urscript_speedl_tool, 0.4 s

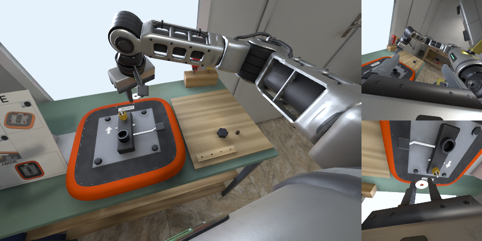R -149 302 361, -20 95 24, -77 0 -64, 30. L -346 102 43, 83 7 55, 55 -17 -82, 110. Base. Head -21 50. Camera 517, 0 77 64, 100 0 0

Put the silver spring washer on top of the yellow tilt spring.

speedl(in_tool([-0.079, 0.116, 0.098, -0.11, -0.04, -0.35]), a=5) # right
rq_move(254) # right
speedl(in_tool([0.000, 0.000, 0.000, 0.00, 0.00, 0.00]), a=5) # left
rq_move(0) # left
set_base([0.000, 0.000, 0.000])
set_head([0.00, 0.00])
